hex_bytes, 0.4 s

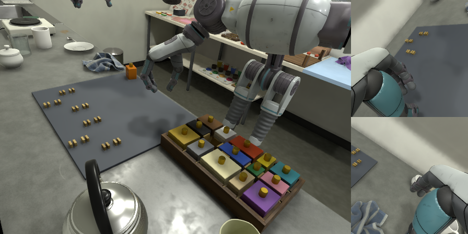R -342 177 1085, 0 100 0, -76 0 -64, 119, tips 21 -14 152, 30 130 154, 6 130 155. L -11 318 633, -1 100 -1, 99 1 11, 28, tips 21 -34 153, 34 -82 155, 9 -82 154. Base. Camera 1339, 6 56 82, 99 -10 0

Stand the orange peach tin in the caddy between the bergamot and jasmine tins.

800800800800800800000800800800800800800800800800C8A6517F17FC80C7C6C45800800800800800800800800800800800800
